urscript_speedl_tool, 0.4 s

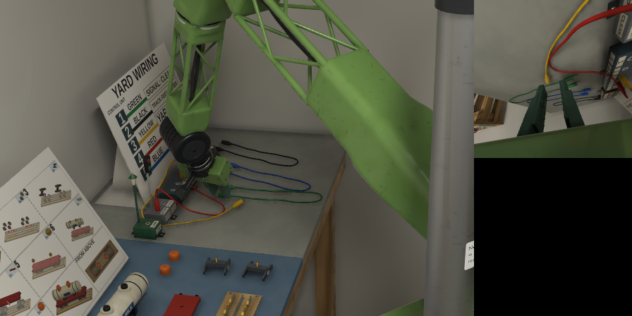R -94 890 1650, 26 84 48, -88 0 48, 24. Base. Camera 945, -3 44 90, 100 7 0

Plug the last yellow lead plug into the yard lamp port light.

speedl(in_tool([-0.004, -0.010, 0.026, 0.05, 0.00, 0.08]), a=5)
rq_move(196)
set_base([0.000, 0.000, 0.000])
